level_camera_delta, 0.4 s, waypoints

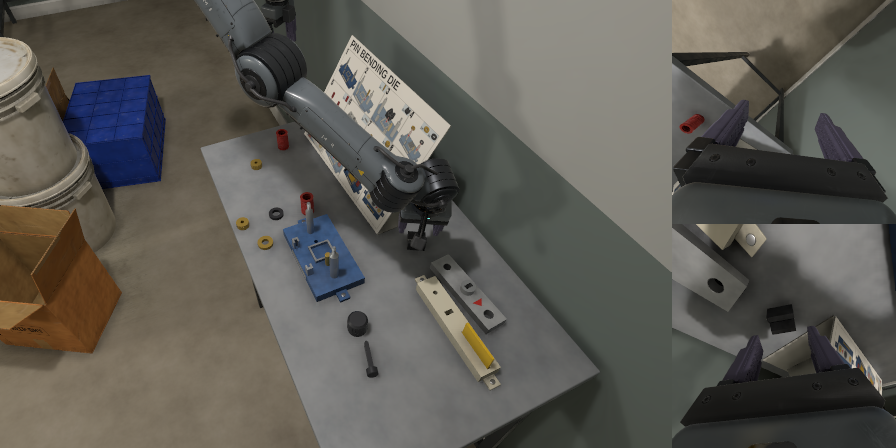R 179 753 632, 3 95 31, -99 0 10, 64. L -163 655 1254, 0 100 0, 49 0 87, 94. Base. Camera 818, 0 76 65, 100 1 0

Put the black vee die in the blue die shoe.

R500510500 L500510500 B500500500
